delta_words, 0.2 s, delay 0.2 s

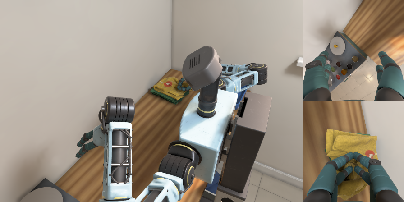R 153 906 1244, -72 68 13, -50 -65 57, 0, tips 18 -6 132, 19 5 133, -19 9 130, -19 -9 130. L -184 586 477, -39 91 16, 92 37 16, 112, tips 19 66 131, 19 -66 131, -19 -66 131, -19 67 131. Base. Camera 987, -3 63 77, 100 4 0

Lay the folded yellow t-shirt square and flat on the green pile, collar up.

R up 6 tipaway 0t500532476i500455457m500460467r500540467 L right 0 tipaway 0t500500500i500500500m500501500r500500500 B500500500
